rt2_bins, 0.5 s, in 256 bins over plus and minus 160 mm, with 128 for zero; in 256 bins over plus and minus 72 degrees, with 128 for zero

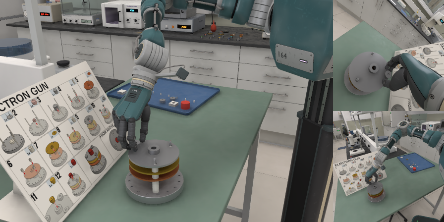R 562 -32 121, -1 0 -100, 83 55 -1, 30, tips 15 24 124, 24 69 125, 6 70 125, -10 41 65, -21 39 59. Base. Camera 805 635 523, -40 -82 -41, -90 44 -1

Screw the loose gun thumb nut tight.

0 130 127 128 128 127 179 173 128 128 128 128 128 128 128 128 128 128 127 128 128 128 128 128 128 128
